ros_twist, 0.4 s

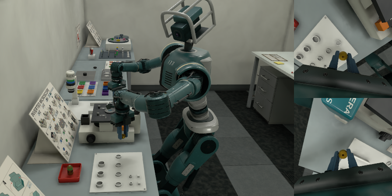R 399 -230 122, 1 0 -100, 75 66 0, 24. L 364 218 123, -1 0 -100, -81 -59 1, 24. Base. Camera 367 1456 847, -8 -92 -39, -100 8 3

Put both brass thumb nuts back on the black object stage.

right_twist: {linear: {x: 0.053, y: 0.085, z: 0.147}, angular: {x: -0.01, y: 0.00, z: 1.58}}
right_gripper: {position: 0.016}
left_twist: {linear: {x: 0.073, y: -0.061, z: 0.131}, angular: {x: 0.03, y: 0.00, z: 1.60}}
left_gripper: {position: 0.016}
cmd_vel: {linear: {x: 0.000, y: 0.000}, angular: {z: 0.000}}
